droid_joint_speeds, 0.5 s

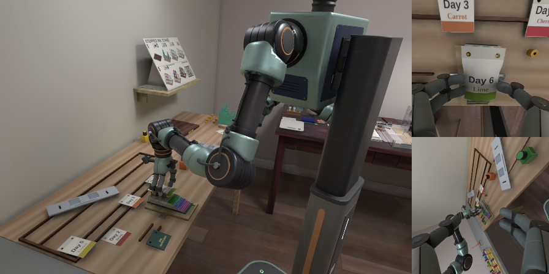R joints -29 12 139 60 -73 130, 331 -74 251, 35 79 -50, -30 -41 -86, 67, tips 0 -43 142, 12 41 143, -12 41 143. L joints -12 27 108 29 -96 121, 346 346 59, -4 -3 -100, 38 -92 2, 49, tips 0 34 132, 12 -31 131, -12 -32 131. Torso joints 833. Base. Camera -298 845 615, 63 -68 -39, -72 -69 5

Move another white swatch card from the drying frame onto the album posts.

[0.00, 0.00, 0.00, 0.00, 0.00, 0.00, 0.47, 0.000, 0.000, 0.000, 0.000, 0.000, 0.000, 0.000, 0.000, 0.000, 0.00, 0.01, -0.02, 0.01, 0.01, -0.01, 0.64, 0.000, 0.000, 0.000, 0.000, 0.000, 0.000, 0.000, 0.000, 0.000, 0.000, 0.000, 0.000, 0.000]
